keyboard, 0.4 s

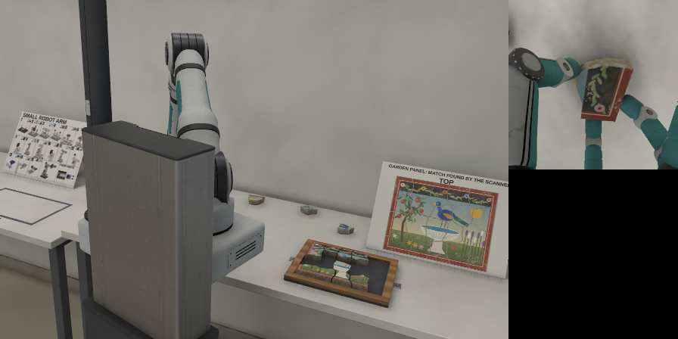R -228 699 1446, 0 100 0, 100 0 -9, 54, tips 0 -33 147, 110 -36 131, 21 28 147, -21 30 147, -109 -35 133. Base. Camera 746, 2 33 94, 100 -5 0

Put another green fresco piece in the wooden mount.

> d68 r27 s20 q2 x16 thumb 0 1 -1 index -7 2 5 middle -1 -1 0 ring 1 -2 -1 little 8 3 7
